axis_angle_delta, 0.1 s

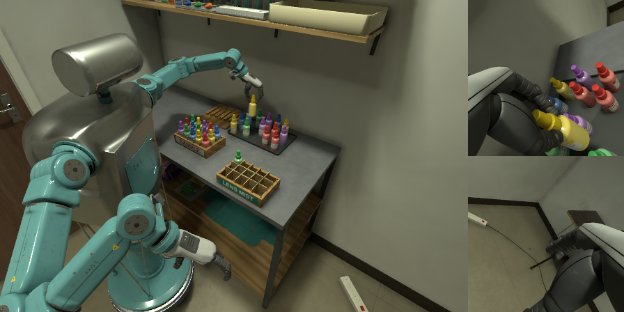R 439 -348 187, 0 0 -100, 100 0 0, 96, tips 15 -12 123, 21 106 124, 4 106 125. L 494 498 218, 0 0 -100, -98 -18 0, 15, tips 14 -31 124, 24 -61 125, 6 -61 125. Base. Camera 548 -621 752, -10 78 -62, 99 14 1

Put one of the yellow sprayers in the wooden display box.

right position: 0.0 0.0 0.0
left position: 0.0 -6.7 0.4; rotation: -0.75 0.31 0.59 0.7; gripper: 0.0; thumb: 0.2 -2.0 -0.7; index: -0.2 1.1 -0.4; middle: 0.0 0.8 -0.3
base: 0.0 0.0 0.0
